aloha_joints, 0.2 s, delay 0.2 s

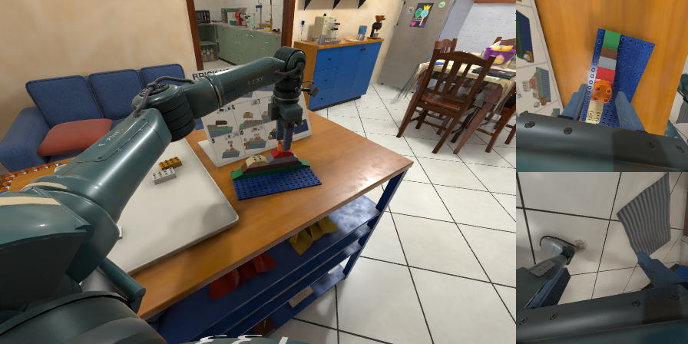R joints 28 52 -123 86 -127 32 -67, 6 -339 481, -43 0 -90, -69 -64 33, 110. L joints 91 29 -81 55 -95 98 -19, 609 252 972, 2 0 -100, -70 -72 -1, 46. Torso joints 351. Base. Head 30 39. Camera 104 43 1291, 67 39 -63, 50 -86 0
[1.594, 0.510, -1.408, 0.964, -1.661, 1.710, -0.325, 0.42, 0.485, 0.904, -2.145, 1.505, -2.211, 0.552, -1.171, 1.00, 0.351, 0.000, 0.000, 0.000, 0.527, 0.676]

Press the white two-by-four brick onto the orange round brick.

[1.626, 0.742, -1.376, 1.203, -1.618, 1.792, -0.271, 0.42, 0.485, 0.904, -2.145, 1.505, -2.211, 0.552, -1.171, 1.00, 0.351, 0.000, 0.000, 0.000, 0.526, 0.676]
